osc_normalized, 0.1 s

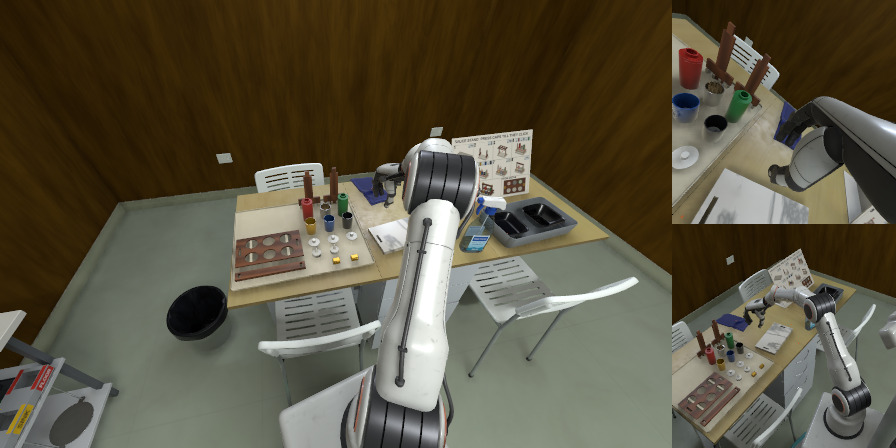R 711 -393 139, 7 -1 -100, 99 -9 7, 48, tips 21 31 177, 34 99 178, 9 102 178, -14 57 94, -30 55 85. Base. Head -24 43. Camera 17 121 794, 66 -29 -69, -40 -91 0

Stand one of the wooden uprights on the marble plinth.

[0.062, 0.035, 0.044, 0.006, -0.012, -0.011, 0.40, 0.000, -0.027, 0.000, 0.000, -0.010, 0.000, 0.000, 0.014, 0.000, 0.000, 0.000, 0.000, 0.000, 0.000, 0.000, 0.000, 0.000, 0.000, 0.000, 0.000]
